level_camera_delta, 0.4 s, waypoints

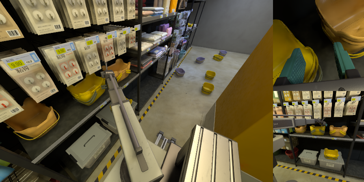R -292 500 832, -41 44 80, 89 0 46, 52. Base. Head -57 41. Camera 1632, 0 65 76, 100 0 0

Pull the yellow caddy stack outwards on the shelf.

R482500509501493500500 B500501500
